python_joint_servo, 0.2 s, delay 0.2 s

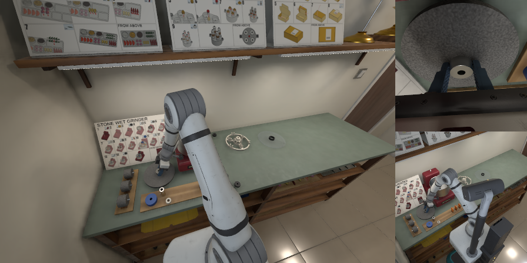R joints -15 39 113 49 31 64, 535 216 34, 1 40 -92, -100 3 1, 38. Torso joints 548. Base. Camera 8 127 731, 75 -21 -63, -27 -96 0
arm.servo_j([-0.261, 0.676, 1.972, 0.856, 0.537, 1.110])
arm.gripper.move(0.038)
torso.move(0.548)
base.move(0.000, 0.000, 0.000)

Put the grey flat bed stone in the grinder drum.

arm.servo_j([-0.256, 0.559, 1.967, 0.733, 0.622, 1.253])
arm.gripper.move(0.026)
